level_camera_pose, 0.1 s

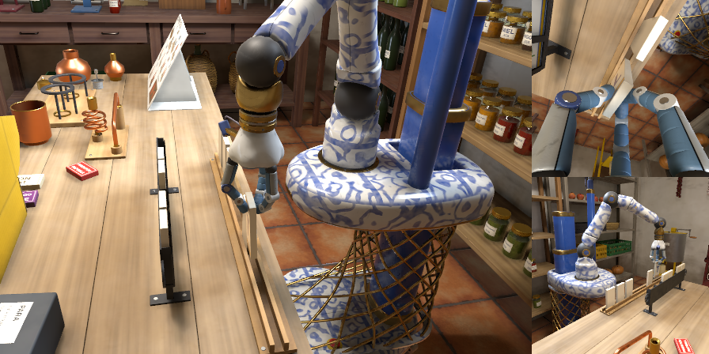R -1 420 656, 0 100 -1, 98 1 17, 7, tips 0 -17 146, 7 6 143, -7 6 143. Base. Camera 577, 2 48 88, 100 -5 0
R500605414500600499598501517007t500500500i500500500m500500500 B500500500

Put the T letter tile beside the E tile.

R493598416499600500600501494000t500515492i489492492m511492492
